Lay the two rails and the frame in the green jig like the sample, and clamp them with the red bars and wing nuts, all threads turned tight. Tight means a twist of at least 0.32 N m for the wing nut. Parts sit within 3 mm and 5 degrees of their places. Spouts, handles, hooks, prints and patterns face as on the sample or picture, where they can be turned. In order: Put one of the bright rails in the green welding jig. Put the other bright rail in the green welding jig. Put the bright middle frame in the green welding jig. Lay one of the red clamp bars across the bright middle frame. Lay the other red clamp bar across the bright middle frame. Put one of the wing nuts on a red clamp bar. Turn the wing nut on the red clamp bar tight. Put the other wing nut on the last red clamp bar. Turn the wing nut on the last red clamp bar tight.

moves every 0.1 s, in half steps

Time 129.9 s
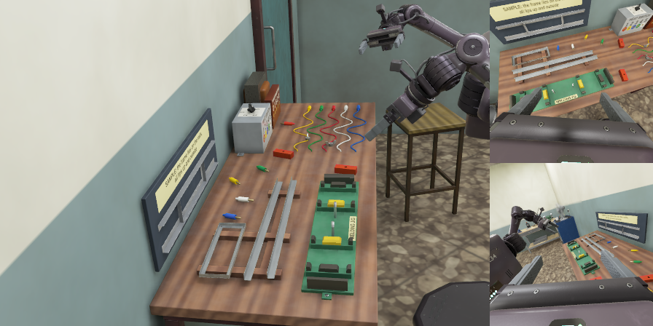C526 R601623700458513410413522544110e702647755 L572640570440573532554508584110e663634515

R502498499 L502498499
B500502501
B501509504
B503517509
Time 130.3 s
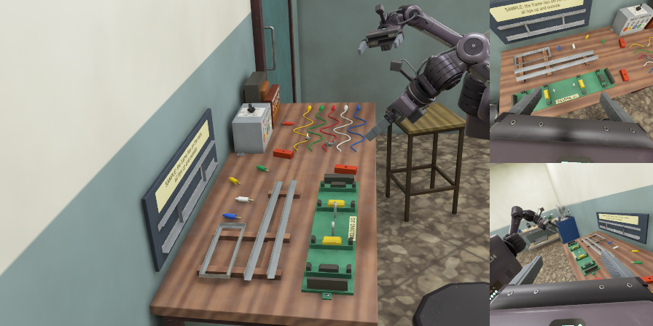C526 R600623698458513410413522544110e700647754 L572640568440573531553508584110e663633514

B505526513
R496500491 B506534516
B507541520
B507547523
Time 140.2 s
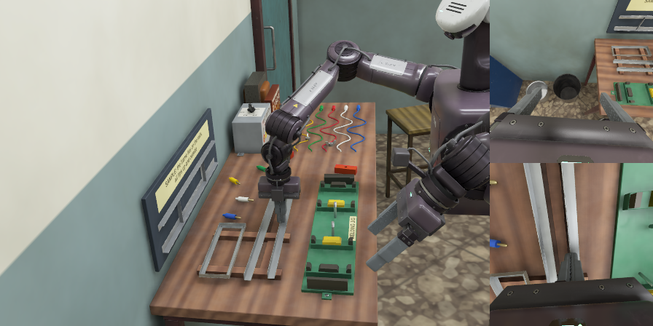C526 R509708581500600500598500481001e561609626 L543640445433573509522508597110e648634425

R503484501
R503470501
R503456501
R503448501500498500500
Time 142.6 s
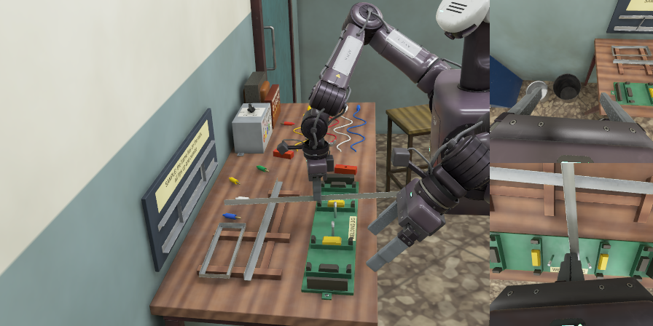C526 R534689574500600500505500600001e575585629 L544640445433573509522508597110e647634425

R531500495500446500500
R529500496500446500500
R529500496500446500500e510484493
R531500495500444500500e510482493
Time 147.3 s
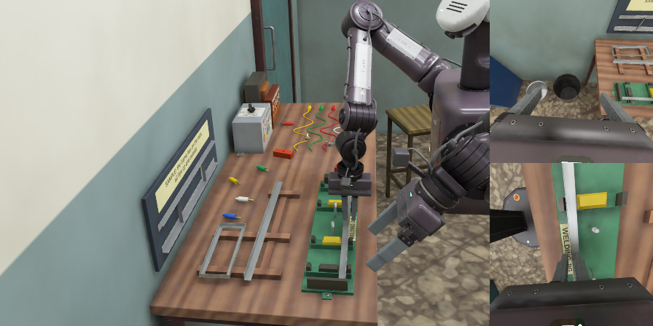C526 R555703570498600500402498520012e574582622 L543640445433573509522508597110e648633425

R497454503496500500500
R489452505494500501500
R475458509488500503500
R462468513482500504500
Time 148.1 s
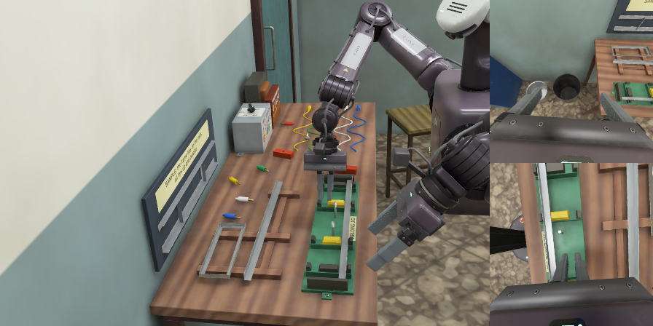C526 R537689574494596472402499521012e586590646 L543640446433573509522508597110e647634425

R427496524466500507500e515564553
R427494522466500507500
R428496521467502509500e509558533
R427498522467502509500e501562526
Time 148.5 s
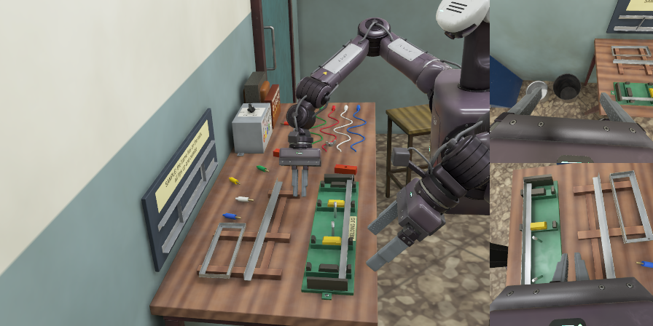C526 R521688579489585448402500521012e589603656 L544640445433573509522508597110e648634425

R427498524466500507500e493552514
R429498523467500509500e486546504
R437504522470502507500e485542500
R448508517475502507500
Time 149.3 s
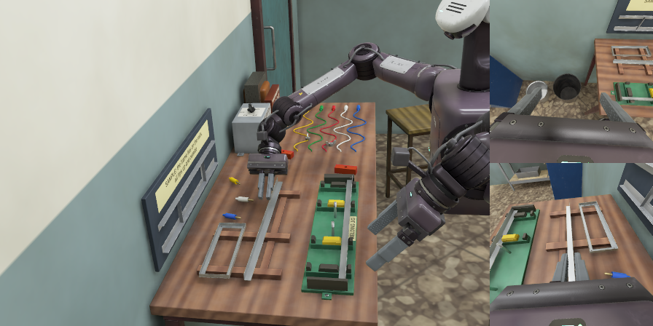C526 R498693586483560422402500521012e583620657 L544640446433573509522508597110e648634425

R500518500
R501510502
R503504501
hold
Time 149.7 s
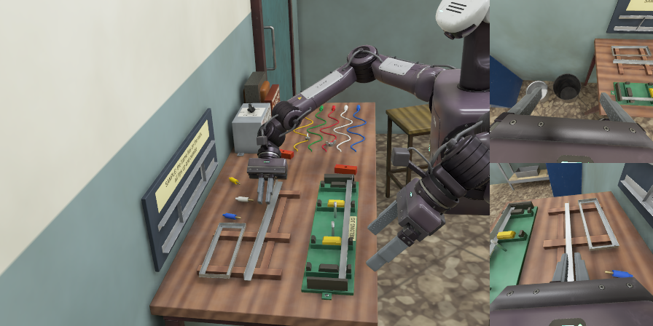C526 R498696586483560422402500521012e583622656 L544640445433573509522508597110e648634425

R502500499498500501500
hold
R503498501
hold
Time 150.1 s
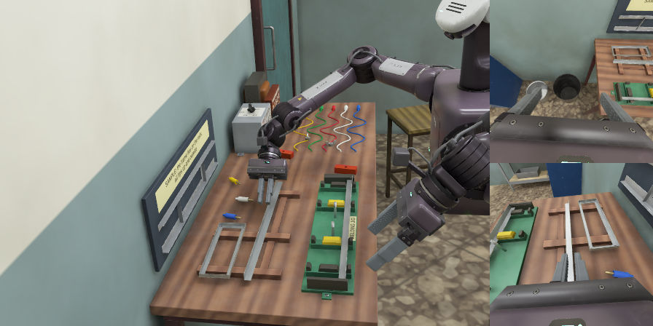C526 R498696586483560422402500521012e583622656 L543640446433573509522508597110e648634425

R502502495
R499510487
R495516480502500499500
R496520476
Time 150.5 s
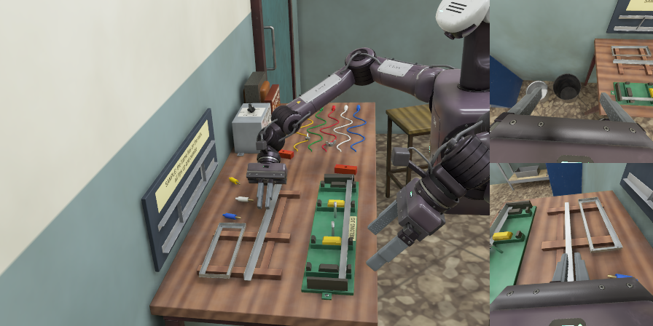C526 R497699583483561422402500521012e581623655 L544640446433573509522508597110e648634425

R496522477
R499522483
R501522488
R500520491
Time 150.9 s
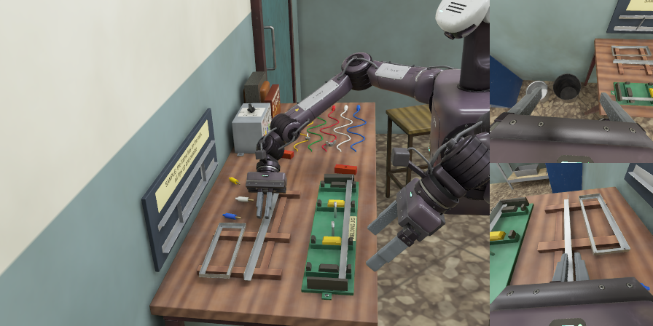C526 R496704579483561422402500521012e578626653 L544640445433573509522508597110e648634425

R499514494
R501508497
hold
R503500501
R503500501500500500488
hold
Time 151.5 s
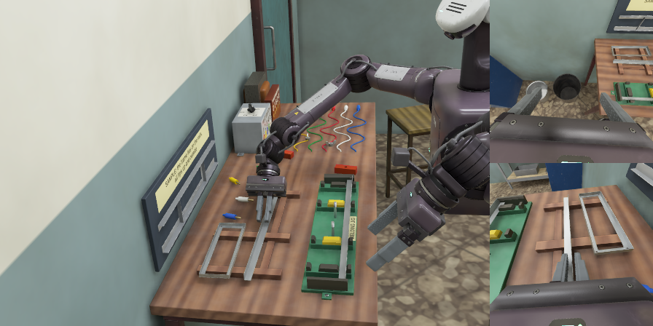C526 R496706578483561422402500521012e577628652 L544640445433573509522508597110e648634425

hold
hold
hold
hold
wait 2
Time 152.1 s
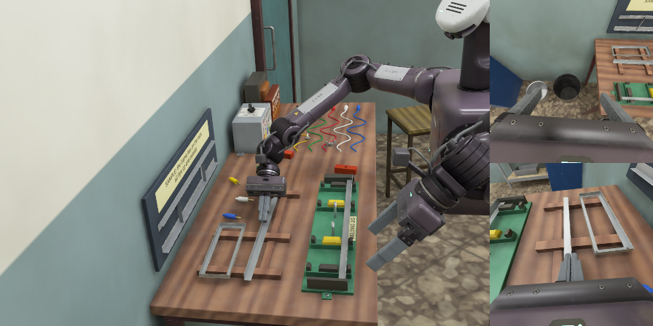C526 R496706578483561422402500521001e577628652 L544640445433573509522508597110e648634425

R503494501
R503486501
R501474502
R503466501
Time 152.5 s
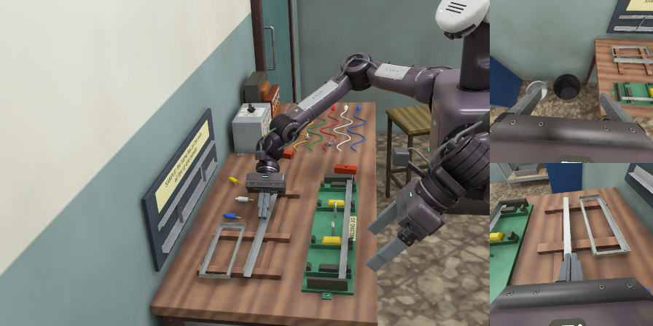C526 R496702578483561422402500522001e578626652 L543640445433573509522508597110e648634425

R508458499
R514456498
R531462495
R548470494
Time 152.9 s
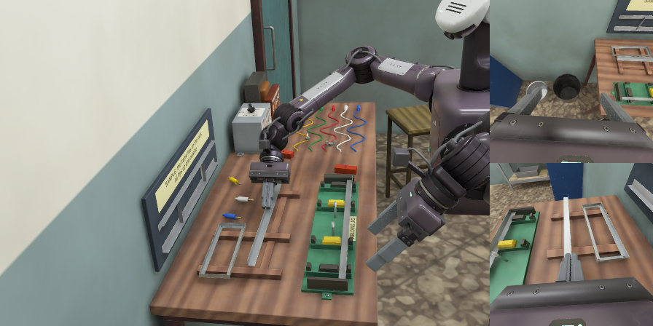C526 R501694577483561422402500522001e581622655 L543640445433573509522508597110e648634425

R568480491
R582486487
R592494485
R594498484500498500500e552496527
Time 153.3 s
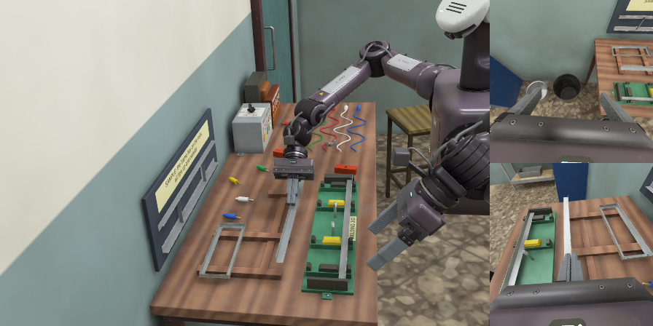C526 R519692574483561423402500522001e593621663 L544640446433573509522508597110e648634425

R586502485e548496524
R574506489e541502517
R556512492
R537514494
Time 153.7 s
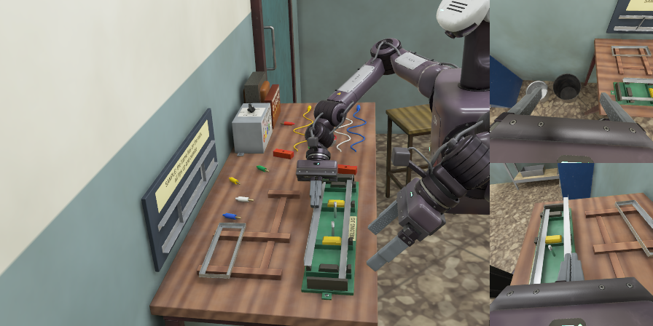C526 R532694572483561423402500521001e602621667 L544640445433573509522508597110e648633425

R521518497
R508520499
R504516500
R503508501
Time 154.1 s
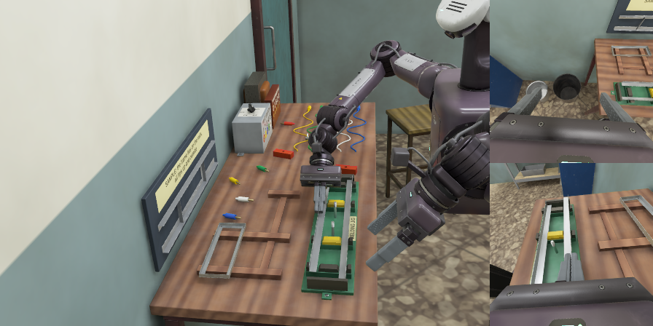C526 R535698572483561422402500521001e603622667 L543640446433573509522508597110e648633425

hold
hold
hold
R502502499
R502506499498498501500
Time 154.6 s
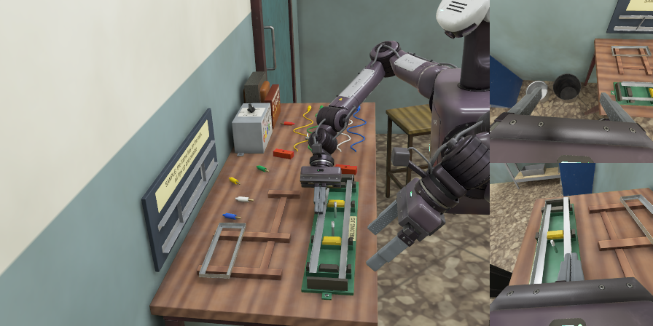C526 R535699572484561422402500521001e602623667 L544640446433573509522508597110e648633425

R503508501
R503508501
R503508501
R503508501
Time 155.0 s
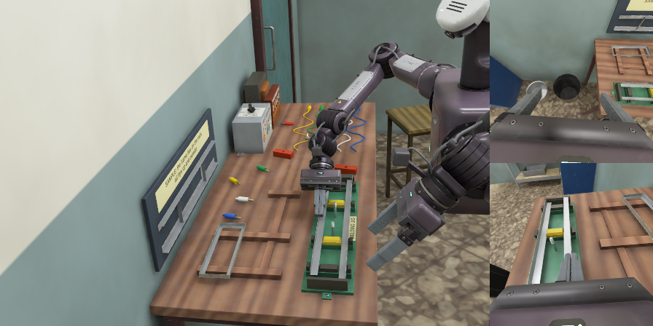C526 R535701572484560422402500520001e602624667 L544640446433573509522508597110e648633425

R502508499
R502510499
R501510502
R503508501
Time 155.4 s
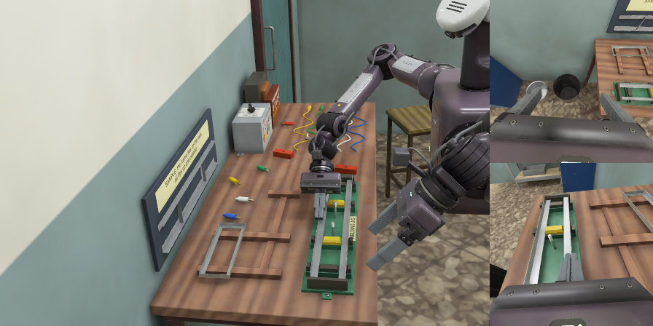C526 R535703572484560422402500520001e601624667 L544640446433573509522508597110e648633425

R503506501
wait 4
R502500499500500500511
hold
hold
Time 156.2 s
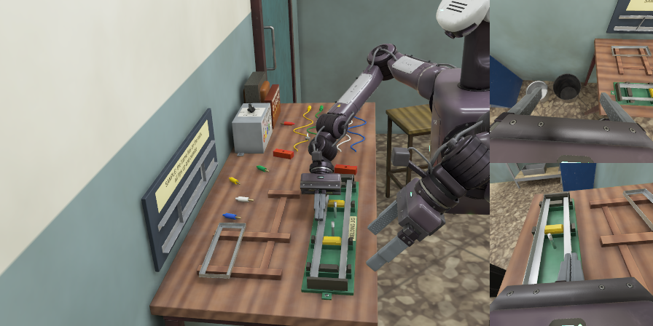C526 R535704572484561422402500520001e600625667 L544640446433573509522508597110e648633425

hold
hold
hold
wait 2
R503492501
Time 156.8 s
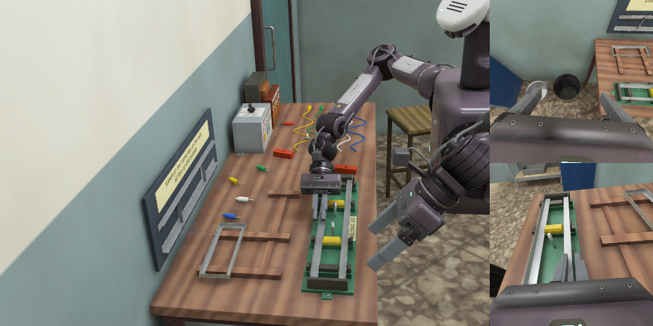C526 R535704572484561422402500520012e600625667 L544640446433573509522508597110e648633425

R503484501
R502472499
R500460500
R496452500
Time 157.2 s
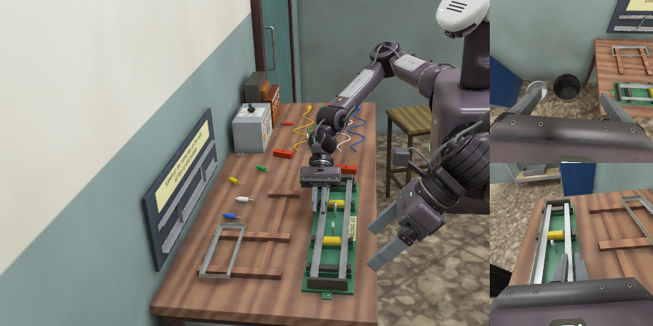C526 R535697572484561422402500520012e602623667 L544640446433573509522508597110e648633425

R488452499500500500529
R473458493
R456466489498500501500e467482484
R437478487
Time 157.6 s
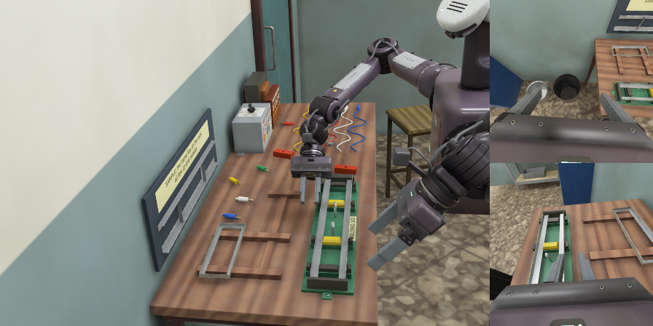C526 R527689570484560422402500520033e599619666 L544640446433573509522508597110e648634425

R424486486498498501500
R420492483
R417494482
R417494482498500501500
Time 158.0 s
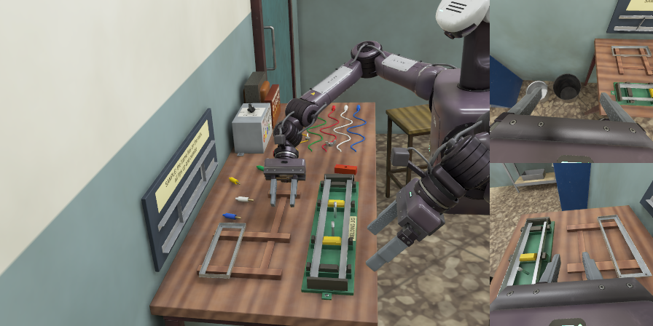C526 R508687566485559421402500519041e585619658 L543640445433573509522508597110e648634425

R417496482
R417500482498500501500
R418500484
R420502483499500503500
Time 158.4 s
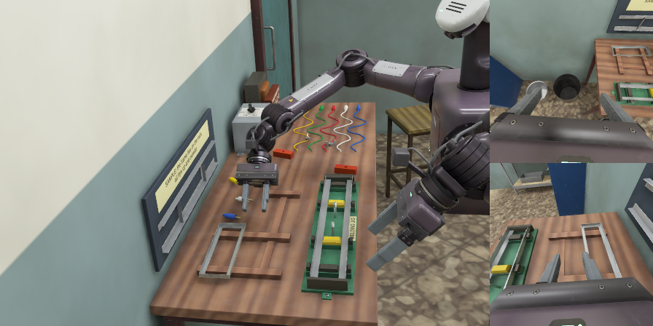C526 R491687562485559420402501518041e572621646 L543640445433573509522508597110e648634425

R423504484
R431508487498500501500
R440510490
R457516493
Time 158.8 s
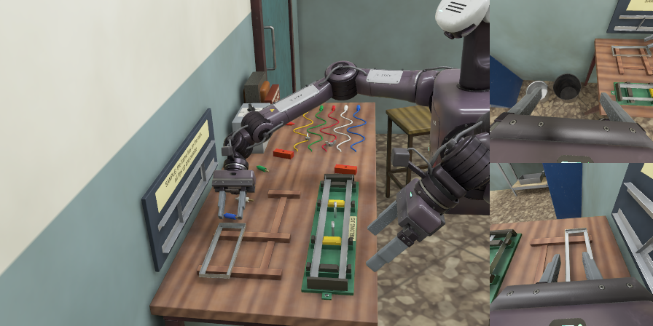C526 R474690558486558419402500518041e562625632 L543640445433573509522508597110e648634426

R472520495
R484522498
R496524500
R501518502
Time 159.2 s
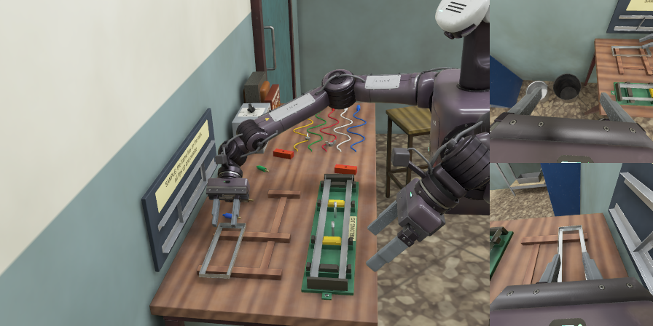C526 R471695558486558420402500518041e559630626 L544640445433573509522508597110e648634426

R503510503
R503504503
R503500501
hold
hold
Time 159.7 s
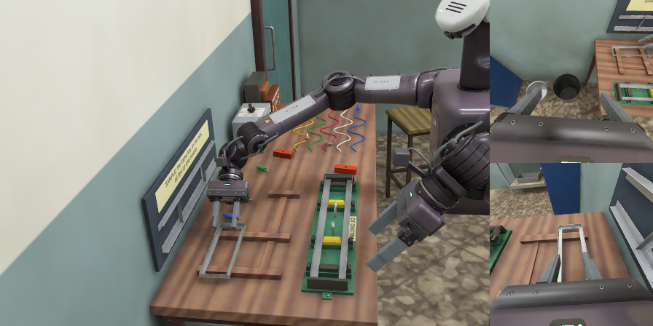C526 R471696558485558420402500518041e559631626 L544640445433573509522508597110e648634426

R501502497
R500506491
R500512485
R499518478501498502500
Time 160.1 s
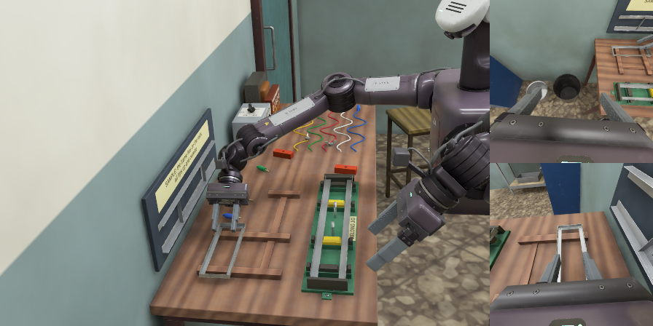C526 R470698556485558420402500518041e558632624 L544640445433573509522508597110e648634426

R499520478
R499518483
R501518488
R502518490
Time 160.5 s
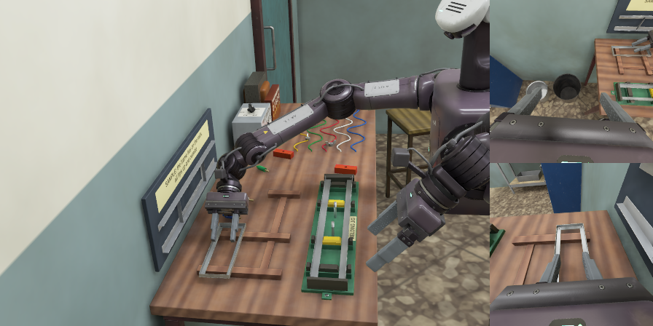C526 R469703551486558420401499517041e557635619 L543640445433573509522508597110e648634426

R501514493
R502512495500500500518
R502508499
R503504501
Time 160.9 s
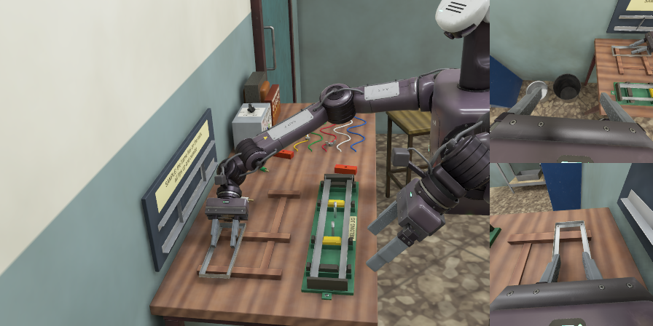C526 R469706550486558420401500517041e557637617 L543640445433573509522508597110e648634426

R503500501
hold
R503498501
hold
hold
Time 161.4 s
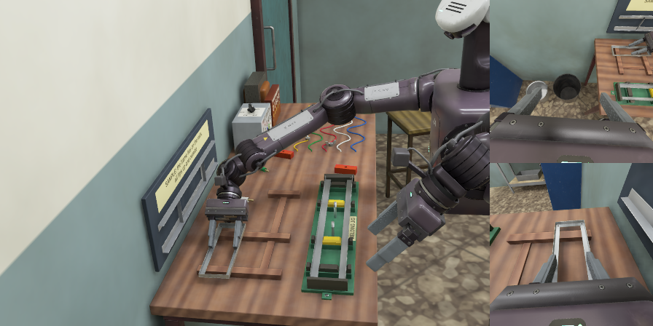C526 R469706550486558420401500517055e556638617 L544640445433573509522508597110e648634426

R503492501
R503482501
R503466503
R505456502
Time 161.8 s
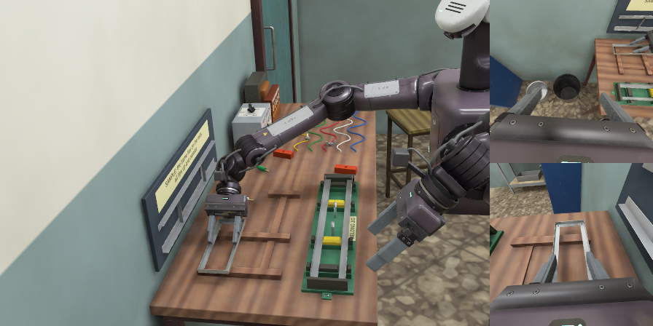C526 R469701550486558420401500517055e557635618 L543640445433573509522508597110e648634426

R505446502
R511442504
R526446508
R543456513
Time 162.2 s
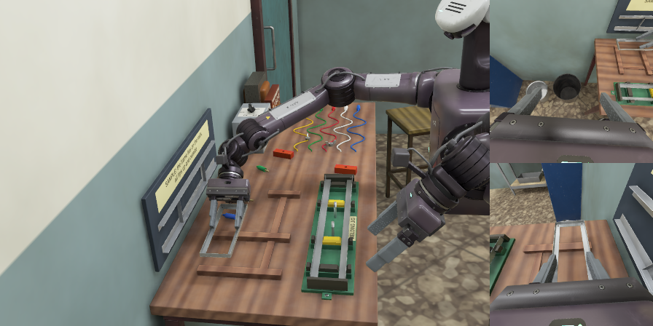C526 R473690551486558420402499517055e559627625 L543640445433573509522508597110e648634426

R565468517498502501500
R582478522
R596484527499500498500
R602490526
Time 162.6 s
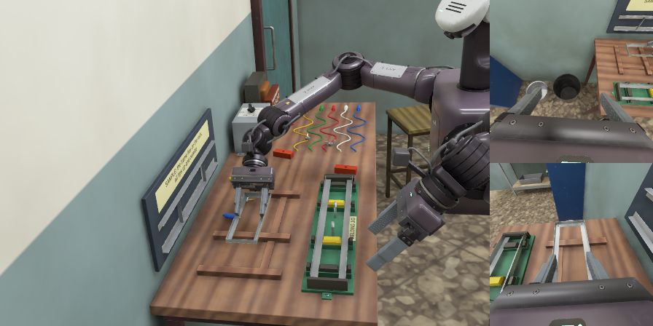C526 R488686555484558420402499519055e569622642 L544640446433573509522508597110e648634426

R606496527
R609498528500500500500
R607500528
R606502527e575494554
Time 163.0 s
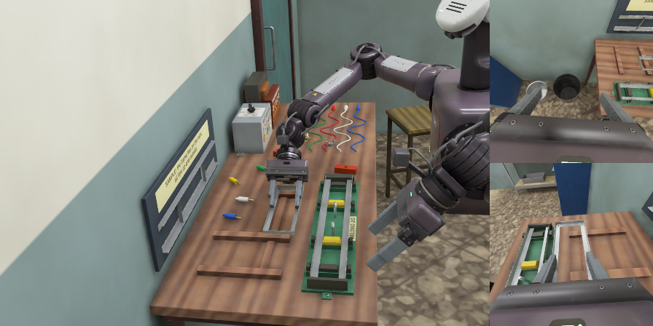C526 R514686562484558420402499519055e585620658 L544640445433573509522508597110e648634426

R606504527499500498500e579498548
R605506527e580502541
R597510524
R585516523500500500500
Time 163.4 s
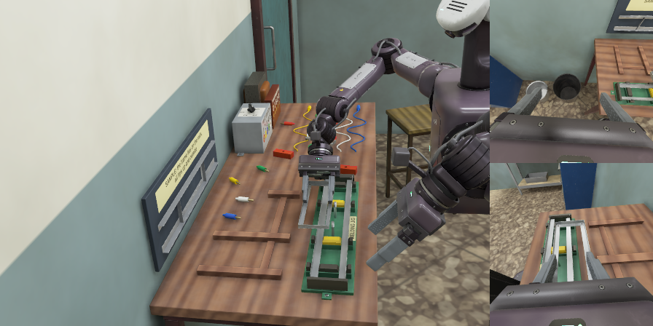C526 R536688568483558420402500520055e603620667 L544640446433573509522508597110e648633426

R567522518
R547528512
R527534506
R512536503
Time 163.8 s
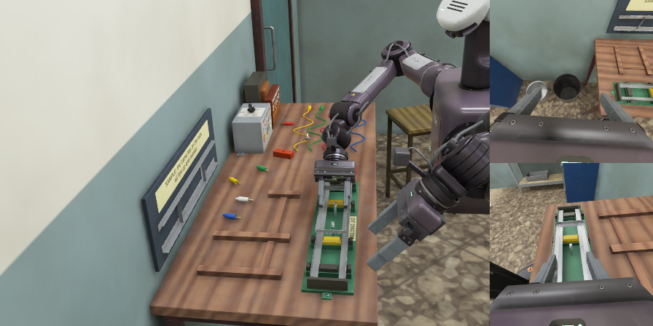C526 R545694570483558420402500520055e612624670 L544640446433573509522508597110e648633425

R504528500
R503516501
R503508501
hold
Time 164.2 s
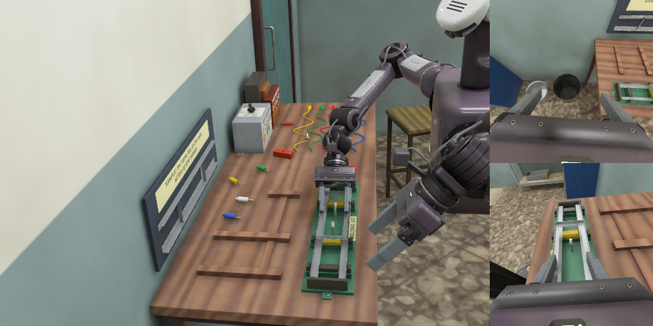C526 R545698570484558420402500520055e610625670 L544640446433573509522508597110e648633425

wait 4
R500498500
hold
hold
hold
R503500501
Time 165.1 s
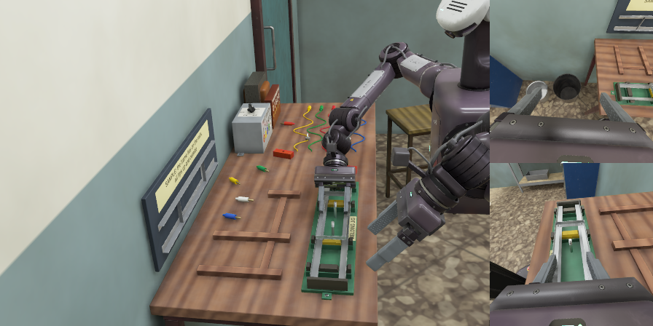C526 R545698570484558420402500520055e610625670 L544640446433573509522508597110e648633425

R503504501
R503508501
R504510500
R504510498
